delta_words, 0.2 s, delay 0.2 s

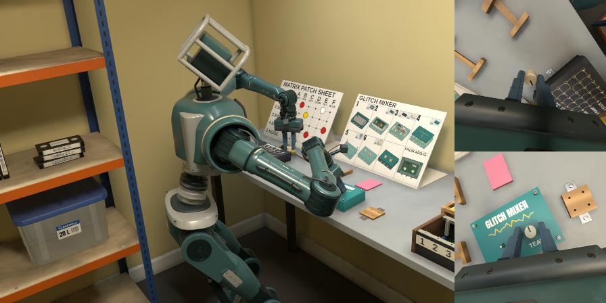R 333 760 1488, 47 86 21, 39 2 -92, 31. L 196 717 1811, 0 100 0, -89 0 45, 23. Base. Camera 828, -3 37 93, 100 9 0

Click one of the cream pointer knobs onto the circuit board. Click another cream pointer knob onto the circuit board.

R right 2 up 13 tipaway 0 L right 0 close 22 B500500500
